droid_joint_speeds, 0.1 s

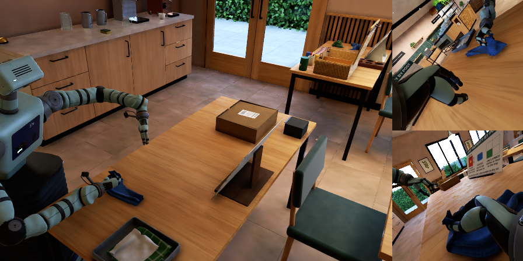R joints 57 44 -66 105 32 -6 107, 479 62 53, -26 92 -28, 96 28 0, 2, tips 13 28 106, 18 42 105, 5 42 106. L joints 47 75 -27 97 126 -66 -22, 558 283 112, 8 -15 -98, -49 85 -17, 19, tips 13 -24 105, 17 -55 105, 3 -55 105. Torso joints 143. Base. Camera 1017 -1014 968, -13 86 -50, 99 16 2

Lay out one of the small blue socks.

[-0.02, 0.01, -0.01, -0.01, -0.01, 0.03, -0.02, 1.00, 0.000, 0.000, 0.000, 0.000, 0.000, 0.000, 0.000, 0.000, 0.000, 0.00, 0.00, 0.00, 0.00, 0.00, 0.00, 0.00, 0.77, 0.000, 0.000, 0.000, 0.000, 0.000, 0.000, 0.000, 0.000, 0.000, 0.000, 0.000, 0.000, 0.00]
